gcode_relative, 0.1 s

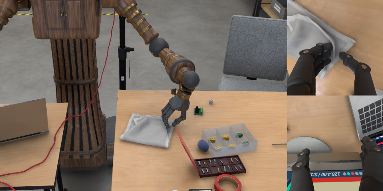R 661 -452 115, 0 0 -100, 0 100 0, 126, tips 0 -75 145, 23 74 147, 0 74 147, -23 74 147. L 555 489 28, 4 -31 -95, -14 94 -31, 20, tips 0 19 145, 23 -17 147, 0 -19 146, -23 -18 146. Camera 1901 248 1085, -83 7 -56, 7 100 3

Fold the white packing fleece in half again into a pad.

T2 G91 G1 X0.6 Y-2.4 Z-0.4 A0.0 B0.0 C0.0 S11.6
T2 M100 (thumb) 0.0 -1.2 0.0
T2 M100 (index) 0.0 1.3 0.0
T2 M100 (middle) 0.0 1.0 0.0
T2 M100 (ring) 0.0 1.1 0.0
